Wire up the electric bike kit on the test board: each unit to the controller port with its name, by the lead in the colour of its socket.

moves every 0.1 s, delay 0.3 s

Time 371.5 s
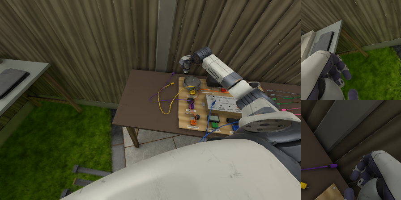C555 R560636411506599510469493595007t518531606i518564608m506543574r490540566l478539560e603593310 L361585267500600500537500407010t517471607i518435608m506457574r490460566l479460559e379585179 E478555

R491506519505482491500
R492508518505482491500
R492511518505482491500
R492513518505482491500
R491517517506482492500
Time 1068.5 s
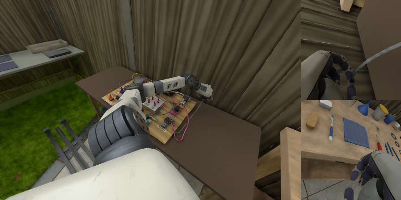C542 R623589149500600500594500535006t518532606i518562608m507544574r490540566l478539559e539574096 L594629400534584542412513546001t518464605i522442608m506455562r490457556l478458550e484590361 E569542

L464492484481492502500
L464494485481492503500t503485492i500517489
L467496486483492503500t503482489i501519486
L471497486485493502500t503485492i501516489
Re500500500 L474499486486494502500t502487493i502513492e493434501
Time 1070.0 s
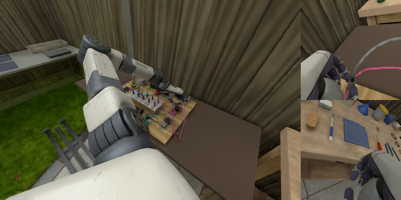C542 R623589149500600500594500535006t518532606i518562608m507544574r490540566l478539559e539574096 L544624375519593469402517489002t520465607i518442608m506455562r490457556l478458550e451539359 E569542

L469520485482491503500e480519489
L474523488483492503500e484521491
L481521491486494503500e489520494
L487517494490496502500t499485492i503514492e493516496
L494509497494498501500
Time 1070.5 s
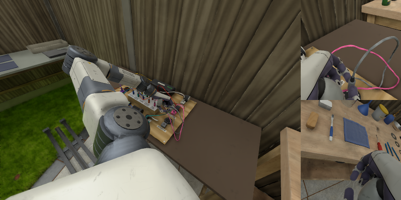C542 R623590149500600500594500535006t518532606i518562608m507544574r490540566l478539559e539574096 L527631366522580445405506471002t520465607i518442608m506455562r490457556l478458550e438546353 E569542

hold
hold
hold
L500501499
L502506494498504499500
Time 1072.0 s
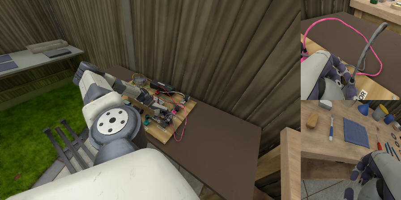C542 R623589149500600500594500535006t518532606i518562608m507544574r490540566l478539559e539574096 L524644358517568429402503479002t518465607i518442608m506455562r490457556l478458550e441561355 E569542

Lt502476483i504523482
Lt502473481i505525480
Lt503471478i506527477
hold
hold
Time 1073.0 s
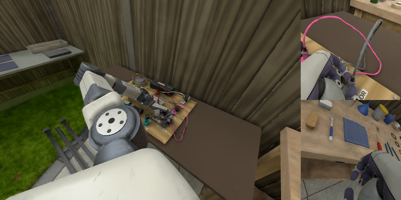C542 R623589149500600500594500535006t518532606i518562608m507544574r490540566l478539559e539574096 L525645358517568429402502479002t519464606i519441608m506455562r490457556l478458550e441562355 E569542

L498507499500490501500e484510487
L498507499499488501500e482514484
L498507499499487500500e480512482
L498507499500487500500e480512481
L499505499500489500500e484509484
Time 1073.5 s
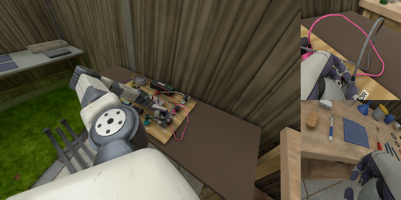C542 R623590149500600500594500535006t518532606i518562608m507544574r490540566l478539559e539574096 L525646358524568431405501468001t521464606i518442608m506455562r490457556l478458550e437564352 E569542

Le492506491
hold
hold
L500502500t501472479i506527479e498501498
L500500500t500476483i505524483r499500499e498504497
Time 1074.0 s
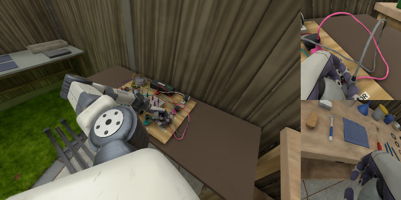C542 R623590149500600500594500535006t518532606i518562608m507544574r490540566l478539559e539574096 L525647358535568436412501453001t521464607i518442608m506455562r490457556l478458550e430569345 E569542

Lt499479486i504521486m500500499e497504496
L500499499t499483490i504517490
Lt498487493i502513493e497501497
Lt498490494i502511494
Lt498492496i502509496
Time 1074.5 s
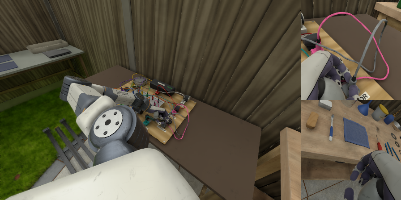C542 R623590149500600500594500535006t518532606i518562608m507544574r490540566l478539559e539574096 L525647358535568436412501453001t521465607i519442608m506455562r490457555l478458550e429570344 E569542

Lt498494496i501508496m500500501
L500500500t498495497i501506497r500500501l500500501
Lm500501502
Lt499495498m500501503r500501502l501501502
L500500500r500501502
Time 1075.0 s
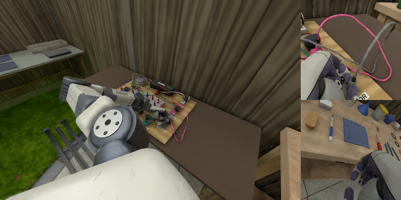C542 R623589149500600500594500535006t518532606i518562608m507544574r490540566l478539559e539574096 L525646357535568436412501453002t519465607i518442609m506455562r490457555l478458550e428570343 E569542

L500499500m500500502l501501502e498503497
L500498500r500500501e497504496
Lm500500501e498503497
Lt500496498m500500501
L500499500t500495497
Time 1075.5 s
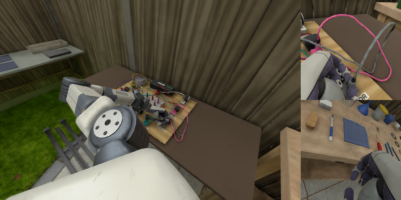C542 R623590149500600500594500535006t518532606i518562608m507544574r490540566l478539559e539574096 L524646357535568436412501453002t518465607i518442609m506456565r490458558l478459553e428571343 E569542

Lt500494497
Li501507497m500500499r500500499l500500499
L500500500t500496497i501504497m500500501r500501501l500500501
Lt500500498i500499498m500502504r500500503l500500503e498504497
L499500500t500503500i500496499m500500503r500501506l501501503
L498498501t500503500i500495500m500502504r500500504l500500502e497506495
L495491507t500503500m500501504l500500502e496500496
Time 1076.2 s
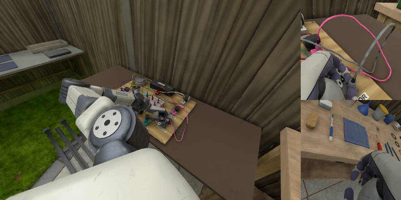C542 R623590149500600500594500535006t518532606i518562608m507544574r490540566l478539559e539574096 L525646357535568435412501453002t518466607i518442609m506456566r490458559l478460554e428572342 E569542

L491483515t500501500m500500505r500500502e496495497
L489474520501500501500l501500502e495488498
L490467520502501501500
L495456513505501502500i500501500r500501501
L501447507507501504500l500501501
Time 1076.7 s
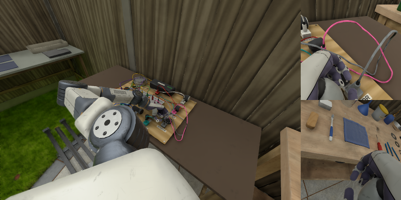C542 R623590149500600500594500535006t518532606i518562608m507544574r490540566l478539559e539574096 L522641361535568436412501453007t517469607i518437608m506457574r490459565l478460557e426572340 E569542

L507441502510502505500
L511441500513503506500
L515444500516503507500
L518452500517503508500
L521460500518503508500
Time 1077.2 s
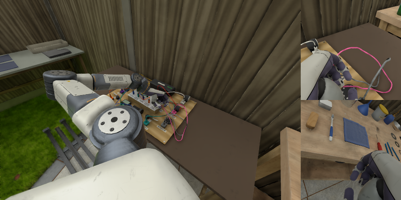C542 R623590149500600500594500535006t518532606i518562608m507544574r490540566l478539559e539574096 L522618367530577444411501455007t518469607i518438608m506457574r490460566l478461559e422560338 E569542

L522467500518503508500
L522474500519503509500
L522478500519503509500
L522482500519503509500
L521485500517503508500
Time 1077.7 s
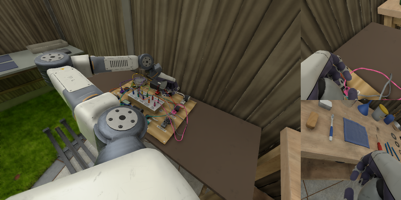C542 R623590149500600500594500535006t518532606i518562608m507544574r490540566l478539559e539574096 L530597367516594469409502460007t518469607i518438608m506457574r490460566l478461559e425547341 E569542

L517489500514503506500
L513492500511502505500
L507495501
L502498500503500501500
hold
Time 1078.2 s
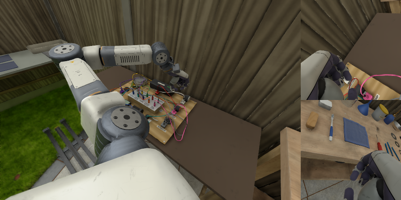C542 R623590149500600500594500535006t518532606i518562608m507544574r490540566l478539559e539574096 L539590368502600496406500465007t518469607i518438608m506457574r490460566l478461559e433543349 E569542

hold
hold
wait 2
B498505505
B493513513
B487522522
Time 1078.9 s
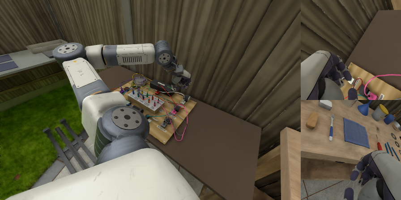C542 R623590149500600500594500535006t518532606i518562608m507544574r490540566l478539559e539574096 L541589369500600501406500465007t518469607i518438608m506457574r490460566l478461559e436543350 E569542

B482532531
L497501503 B479541540
B476549546
B474555551
B475561555
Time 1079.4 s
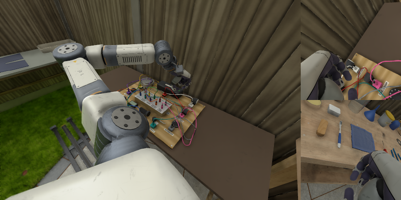C542 R623590149499600500594501535006t518532606i518562608m507544574r490540566l478539559e538574097 L540589369500600501406500465007t518469607i518438608m506457574r490460566l478461559e435543351 E569542

B477564557
B478566558
B482565557
B486563555
B489558551
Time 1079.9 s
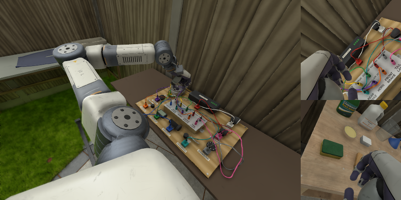C542 R623590149500600500594501535006t518532606i518562608m507544574r490540566l478539559e539574096 L541589369500600501406500465007t518469607i518438608m506457574r490460566l478461559e436543350 E569542

B492552545
B495544538
B497535530
B499525522
B500514512
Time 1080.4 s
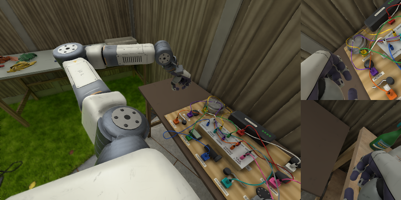C542 R623589148500600499594501535006t518532606i518562608m507544574r490540566l478539559e539573095 L541589369500600500406500465007t518469607i518438608m506457574r490460566l478461559e436543350 E569542

hold
hold
hold
hold
hold
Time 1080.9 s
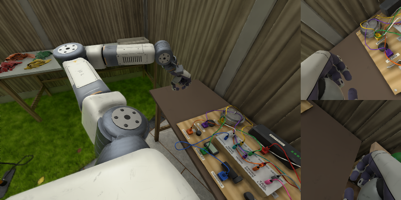C542 R623589148500600499594501535006t518532606i518562608m507544574r490540566l478539559e539574095 L541589368500600500406500465007t518469607i518438608m506457574r490460566l478461559e436543349 E569542

E499500
E485502
E458505
E422510
E391514
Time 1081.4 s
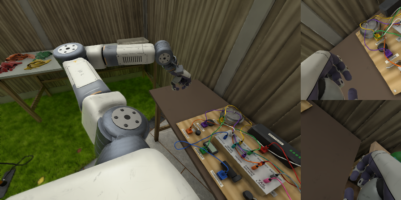C542 R623589149500600500594500535006t518532606i518562608m507544574r490540566l478539559e539574096 L541589369500600501406500465007t518469607i518438608m506457574r490460566l478461559e436543350 E569542

E370517
E362518
E370517
E395513
E430509
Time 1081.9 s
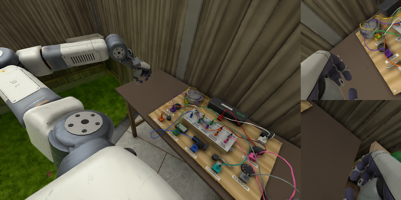C545 R645588202500600500573500569006t518532606i518562608m507544574r490540566l478539559e588573121 L484588373500600501427500431007t518469607i518438608m506457574r490460566l478461559e394542316 E546545

hold
hold
hold
hold
hold
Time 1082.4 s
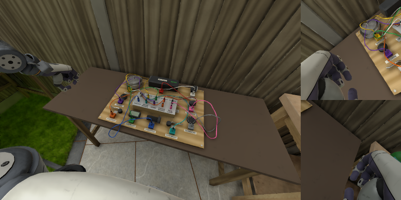C549 R639587278500600500529500596006t518532606i518562608m507544574r490540566l478539559e630571179 L414587346499600500471500404007t518469607i518438608m506457574r490460566l478461559e365540251 E517549

hold
hold
hold
hold
hold
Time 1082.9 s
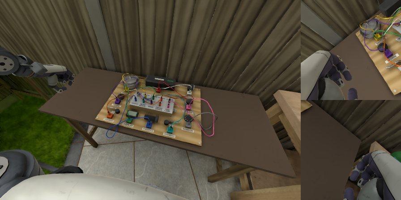C549 R639587280500600500527500596006t518532606i518562608m507544574r490540566l478539559e631571181 L412587344499600500473500404007t518469607i518438608m506457574r490460566l478461559e365540249 E516549

hold
hold
hold
hold
hold
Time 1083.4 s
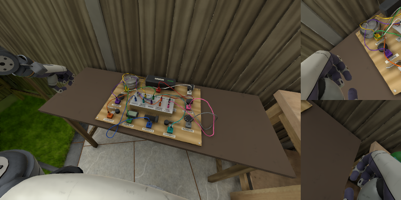C549 R639587280500600500527500596006t518532606i518562608m507544574r490540566l478539559e631571181 L412587344499600500473500404007t518469607i518438608m506457574r490460566l478461559e365540249 E516549

done
